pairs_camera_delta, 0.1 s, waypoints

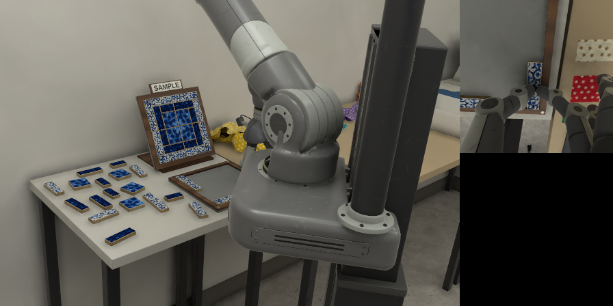R 85 60 1541, -6 92 39, 76 -21 62, 2, tips 0 -15 176, 30 107 170, 0 10 178, -30 107 170. Base. Camera 1482, 6 -92 -39

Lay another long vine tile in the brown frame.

position x=+4 y=-1 z=+0 rotation rx=-0.3 ry=-0.1 rz=+0.0 grip=-2 thumb thumb_x=+0 thumb_y=+4 thumb_z=-2 index index_x=+0 index_y=+0 index_z=+0 middle middle_x=+0 middle_y=-5 middle_z=-2 ring ring_x=+0 ring_y=+0 ring_z=+0 | base forward=+0 left=+0 turn_left=+0.0
